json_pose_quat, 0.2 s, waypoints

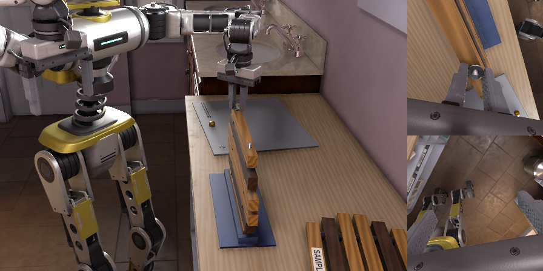R 336 -322 437, 0 0 -100, 0 -100 0, 110. L 394 194 266, 0 0 -100, -100 -9 0, 20. Base. Camera 1054 -799 778, -55 70 -46, 78 62 1
{"right": {"position": [0.336, -0.322, 0.437], "rotation": [0.001, -1.000, 0.000, 0.000], "gripper": 0.110}, "left": {"position": [0.394, 0.194, 0.266], "rotation": [0.001, 0.739, -0.674, -0.002], "gripper": 0.020}, "base": [0.000, 0.000, 0.000]}

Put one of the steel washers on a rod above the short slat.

{"left": {"position": [0.394, 0.194, 0.264], "gripper": 0.015}}
